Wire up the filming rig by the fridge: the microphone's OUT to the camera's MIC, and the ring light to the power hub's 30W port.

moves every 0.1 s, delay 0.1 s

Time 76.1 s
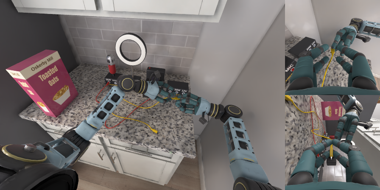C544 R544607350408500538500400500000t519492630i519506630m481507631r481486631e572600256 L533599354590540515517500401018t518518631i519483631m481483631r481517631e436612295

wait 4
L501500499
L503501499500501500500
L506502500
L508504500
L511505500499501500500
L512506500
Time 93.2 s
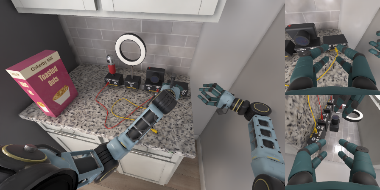C544 R578605365432513572484401503030t519477631i519523632m481523631r481477631e582595256 L537601368538543582591501458018t518517631i519483631m481483631r481517631e464617284

R487499493475505509500 L450469498501528499500
R484499492476505510500 L449473492501528499500
R480500490476506510500 L448479485501528500500
R477501489476507511500 L448484479500528500500
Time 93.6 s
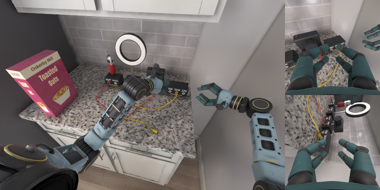C544 R573605362434526570496405532030t519477631i519523632m481523631r481477631e581599253 L521592367562542566573500431018t518517631i519483631m481483631r481517631e441616290

R474503488476507511500 L447490473500528500500
R471504486477507511500 L446495468500528499500
R468506484477507512500 L446501462500528499500
R465506483477507512500 L446505457500527499500
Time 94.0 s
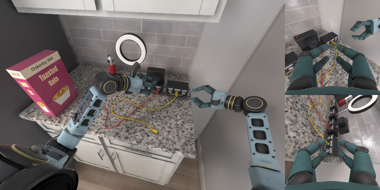C544 R565607359435536567509416554030t519477631i519523632m481523631r481477631e579603250 L505590358579541546550501413018t518517631i519483631m481483631r481517631e422612285

R463508480477508513500 L450508456500525499500
R461509478477508513500 L456510459500522499500
R460510476477508513500e488516487 L466510466499517500500
R458511474478507513500 L476508475499512500500
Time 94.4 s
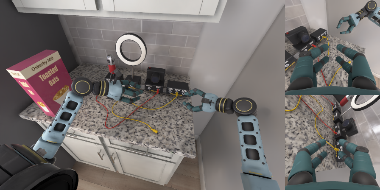C544 R554610353436544563525434571030t519477631i519523632m481523631r481477631e576608246 L492592345588540526528501404018t518517631i519483631m481483631r481517631e412611275

R457512472478507513500 L485506484
R456513469478507514500
R456513466477507514500
R455514463477507514500 L499500498500501500500
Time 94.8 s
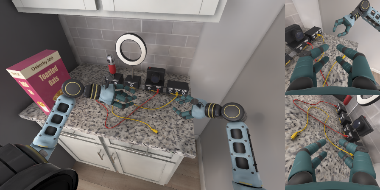C544 R541614344434549557538456581030t519477631i519523632m481523631r481477631e571614241 L488594342589540520522500402018t518517631i519483631m481483631r481517631e411611271

R456514461477506514500
R456513460478506514500
R460511461479506513500
R465510465481505511500
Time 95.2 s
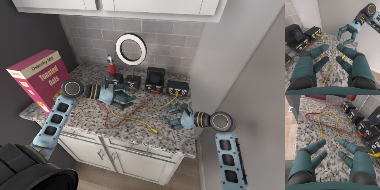C544 R529618334431552551548479585030t519477631i519523632m481523631r481477631e565617236 L488594342589540520521500402018t518517631i519483631m481483631r481517631e411611272

R472507471485504509500
R481505479489502506500
R489503486494501504500
hold
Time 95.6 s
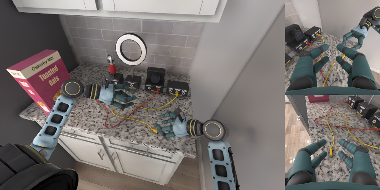C544 R520620325429553546553498585030t519477631i519523632m481523631r481477631e560621230 L488594342589540520521500402018t518517631i519483631m481483631r481517631e411611272

hold
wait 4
R501500499 L501500498
R502500499 L502500498
hold
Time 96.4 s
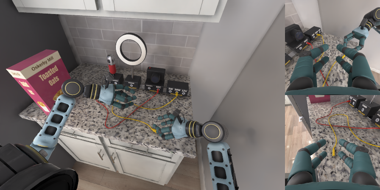C544 R519620325428553545553499585030t519477631i519523632m481523631r481477631e559621229 L488594342589540520522500402018t518517631i519483631m481483631r481517631e411611272

R502500499 L502499498
hold
L501499498
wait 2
R499502500t500505500i500494500m500495500r500505500
R498505501
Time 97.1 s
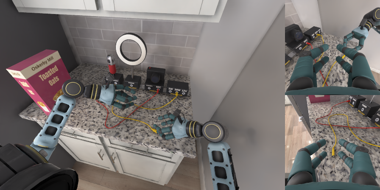C544 R520620325428553545553499585030t519477631i519523632m481523631r481477631e560621229 L488594341589540520522500402018t518517631i519483631m481483631r481517631e411612272

R495511503m500495500
R494516504499500500500t500504499i500494498m500495499r500505499
R492521505t500501500i500499500m500499500r500501500
R493523506499501500500
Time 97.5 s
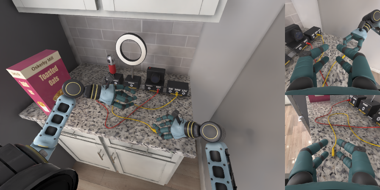C544 R518624326428553545553500585017t519483631i519516631m481517631r481483631e559621229 L488594341589540520522500402018t518517631i519483631m481483631r481517631e411612272

R494522505
R495520503i500501500
R497517501
R499513500
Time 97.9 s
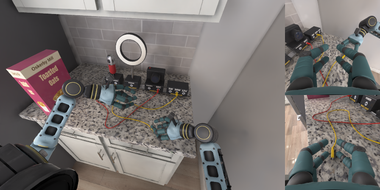C544 R517630328428553545553500585018t519483631i519517631m481518631r481483631e558621229 L488594341589540520522500402018t518517631i519483631m481483631r481517631e411612272

R500510499
hold
R501503498
hold
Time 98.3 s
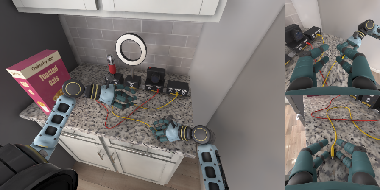C544 R516634328428553545553500585019t519482631i519517631m481518631r481483631e557621229 L488594341589540520522500402018t518517631i519483631m481483631r481517631e411612272

Rt500506500i500495500m500495500r500505500
hold
Rt500506500i500495500r500505500
Rt500506500i500495500m500495500r500506500
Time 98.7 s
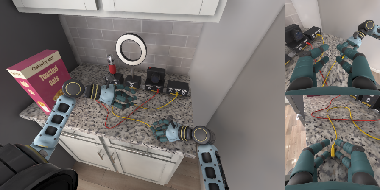C544 R516634328428553545553500585010t519487631i519514631m481515631r481484632e557621229 L488594342589540520522500402018t518517631i519483631m481483631r481517631e411612272

Rt500506500i500495500m500495500r500507499
Rt500506500i500495500m500495500r500507499
Ri500495500m500495500r500508499
Ri500495500m500495500r500508499
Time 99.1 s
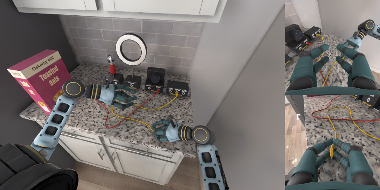C544 R516634328428553545553501585000t519494632i519509631m481510631r481486632e557621229 L488594342589540520522500402018t518517631i519483631m481483631r481517631e411612272

Rt500503499i500497499m500497499r500506498
Rt500504497i500495497m500495497r500508496
Rt500504498
R501500500
R501497500r500508497
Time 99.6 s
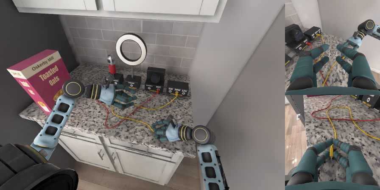C544 R516634328428553545553501585000t519495631i519508631m481508631r481486632e558621229 L488594342589540520522500402018t518517631i519483631m481483631r481517631e411612272

R501491500
R501483500
R500474502503499499500
R501468505505498499500i500496498
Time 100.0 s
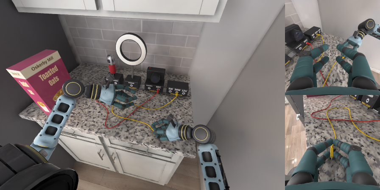C544 R516632328428553545553500585000t519495631i519508631m481509631r481487631e557621229 L488594341589540520522500402018t518517631i519483631m481483631r481517631e411612272

R502465512510496498500
R503465518514495498500
R503468523518493497500
R504472526522492497500
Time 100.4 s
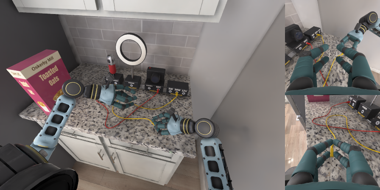C544 R517621332428550547550491586000t519495631i519508631m481509631r481487631e559619235 L488594341589540520522500402018t518517631i519483631m481483631r481517631e411612272

R504475527524491496500t500502498
R504477526525491496500i500496498
R504479524525491496500t500502499
R503480522525491496500
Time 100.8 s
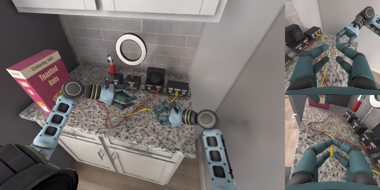C544 R517614340425542551542471586000t519495630i519508631m481509631r481487631e561616239 L488594341589540520522500402018t518517631i519483631m481483631r481517631e411612272

R503483519525491496500
R502484516525491495500
R502486513526491495500
R501487510525490495500t500502499
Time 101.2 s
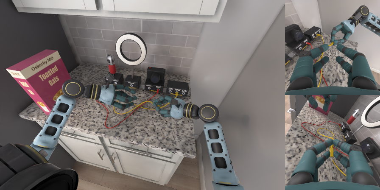C544 R518608347421531553531445578000t519495631i519508630m481509631r481487631e562613245 L488594341589540520522500402018t518517631i519483631m481483631r481517631e411612271

R501489508525490496500
R500490506525490496500
R500492503525491496500
R500493501526491496500
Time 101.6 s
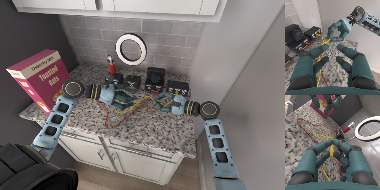C544 R518605350417522551521427565000t519495631i519508630m481509631r481487631e563611247 L488594341589540520522500402018t518517631i519483631m481483631r481517631e411612271

R499495498525491496500i500497499
R499497495525491496500
R498498492525490496500 L503500499
R498499490525490496500 L507500500
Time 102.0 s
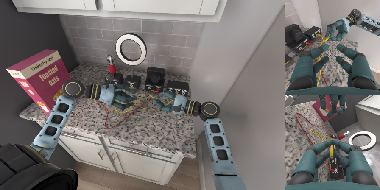C544 R517603350413513548512412546000t519495631i519508631m481509631r481487631e562610248 L488594341589540520522500402018t518517631i519483631m481483631r481517631e411612271

R497501487525490495500 L513501502
R497502485525491495500 L519502503
R496504484523491496500 L524503504
R497504484521492497500 L528504505
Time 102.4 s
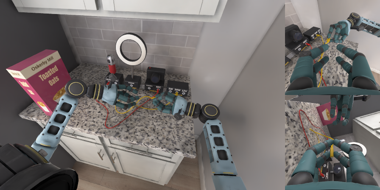C544 R517603347409505541504403522000t519495631i519508631m481509631r481487631e562610248 L491594342589540520522500402018t518517631i519483631m481483631r481517631e412612273

R497504487516494498500 L529504505
R498503490512496498500 L527504505
R499501493507497499500 L522502504
L516501502
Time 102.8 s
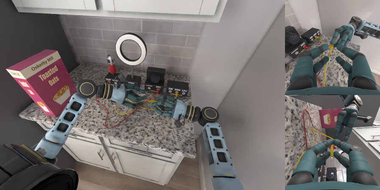C544 R515604343406501535501400503000t519495631i519508631m481509631r481487631e561611247 L499596344589541520521500402018t518517631i519483631m481483631r481517631e414612278

hold
L505500500
L502500499
hold
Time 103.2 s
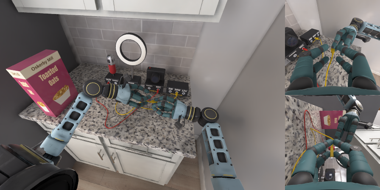C544 R515604342406500534500400500000t519495631i519508631m481509631r481487631e561611247 L503596345589540520521500402018t518517631i519483631m481483631r481517631e416612280

hold
L502500498
L503501499
L506502499
L509503500
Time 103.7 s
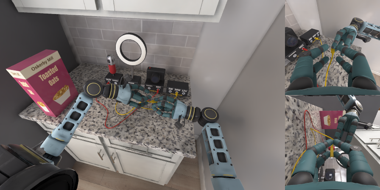C544 R515604342406500534500400500000t519495631i519508631m481509631r481487631e562611247 L504596345589540520521500402018t518517631i519483631m481483631r481517631e416612280

L511504500499500500500
L513506500
L512506500
L511506500
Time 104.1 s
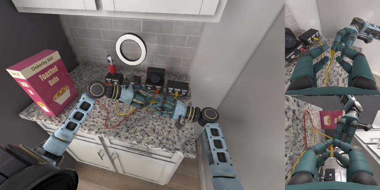C544 R515604342406500534500400500000t519495631i519508631m481509631r481487631e561611247 L507598346589541519521500402018t518517631i519483631m481483631r481517631e418612281

L509505500
L507505500
hold
L503502499
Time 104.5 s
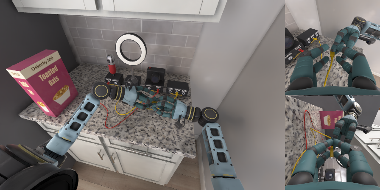C544 R515604342406500534500400500000t519495631i519508631m481509631r481487631e561611247 L510600346589541519521499402018t518517631i519483631m481483631r481517631e419613281

L502501499
hold
hold
Lr500501500
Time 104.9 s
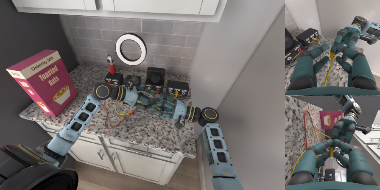C544 R515605342406500534500400500000t519495631i519508631m481509631r481487631e561611247 L510601346589541519521499402018t518517631i519483631m481483631r481516631e420613281

Lt500496500i500505500m500506500r500495500
hold
Lt500496500i500505500m500506500
Lt500496500i500505500m500506500r500495500
Lt500496500i500505500m500501500r500495500
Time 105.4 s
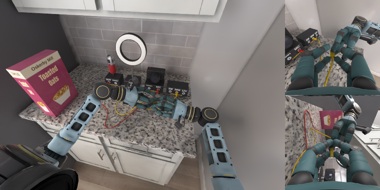C544 R515604342406500534500400500000t519495631i519508631m481509631r481487631e561611247 L510601346589541519521499402009t518513631i519488631m481488632r481512631e420613281

Lt500496500i500505500r500499500
Lt500496500i500505500r500500499
Lt500496500i500505500m500501499
Lt500496500
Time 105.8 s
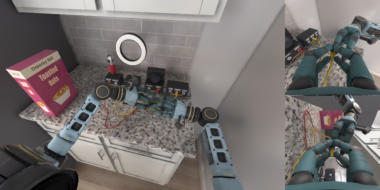C544 R515604342406500534500400500000t519495631i519508631m481509631r481488631e561611247 L510601346589541519521499402000t518508631i519493631m481488632r481512631e420613281

Lt500499499i500503498m500505498r500496498
Lt500498498i500505497m500507497r500494498
hold
Lt500497499i500505498m500506498r500494499
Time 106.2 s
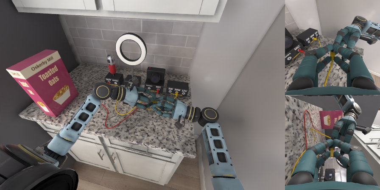C544 R515604342406500534500400500000t519495631i519508631m481509631r481488631e561611247 L510601346589541519521499402000t518508630i519495631m481490631r481510630e420613281

hold
Ri500496498
hold
Lt500495498i500509496m500510496r500491496
Rt500501499i500498499m500497499r500505498 Lt500493497i500512495m500513495r500488495
Rt500495500i500503500m500502500r500501499 Lt500492496i500512494m500514494r500487494
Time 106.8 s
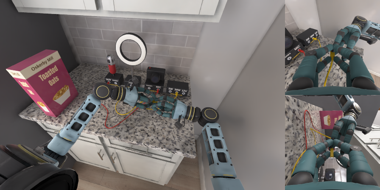C544 R515604342406500534500400500000t519495631i519508630m481509631r481488631e561611247 L510601346589541519521499402000t518507631i519495631m481490631r481509631e420613281

Rt500488500i500509500m500507500r500496499 Li500512494
Rt500487501i500511501m500508500r500494500
Rm500508500r500494500 Lt500493497
Rm500504500
